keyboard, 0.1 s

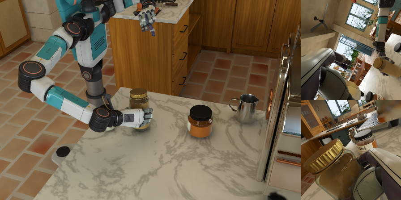R -73 819 1083, 20 47 86, 98 -2 -21, 77, tips 14 2 123, 21 95 121, 3 91 124, -13 92 120, -28 88 105. L -27 601 1405, 26 72 -65, 35 55 76, 87, tips 15 4 122, 24 -98 121, 6 -99 123, -9 -32 79, -18 -32 70. Camera 909, -2 58 82, 100 4 0

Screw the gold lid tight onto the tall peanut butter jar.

R> a2 s16 i1 e4 l1 x15 index 0 -1 0
